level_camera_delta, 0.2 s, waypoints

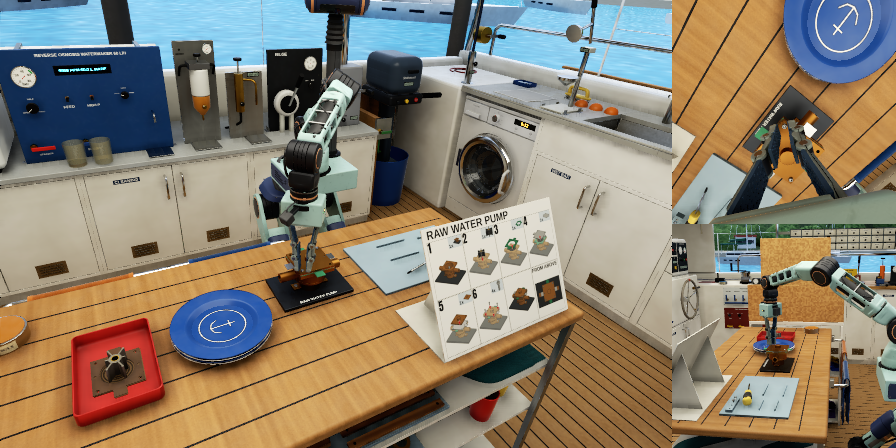R -51 627 886, 0 100 0, -99 0 14, 16. Base. Camera 745, 2 50 87, 100 -5 0

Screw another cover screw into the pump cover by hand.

R527484510499486500500 B500500500
